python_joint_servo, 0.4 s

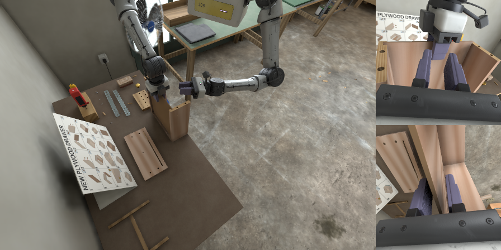R joints 97 12 -125 77 106 -58 0, 584 -54 1054, 1 3 -100, -86 51 1, 25. L joints 24 32 -49 106 107 -4 113, 521 37 1096, 59 -81 9, -81 -59 1, 24. Torso joints 501. Base. Camera 1050 284 1700, -50 -19 -85, -43 90 5
right.servo_j([1.686, 0.210, -2.176, 1.352, 1.847, -1.012, -0.006])
right.gripper.move(0.025)
left.servo_j([0.425, 0.560, -0.858, 1.843, 1.874, -0.075, 1.966])
left.gripper.move(0.024)
torso.move(0.501)
base.move(0.000, 0.000, 0.000)

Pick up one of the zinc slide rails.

right.servo_j([1.745, 0.234, -2.151, 1.395, 1.870, -1.056, -0.001])
left.servo_j([0.423, 0.558, -0.856, 1.842, 1.874, -0.076, 1.964])
base.move(0.000, 0.000, -0.001)
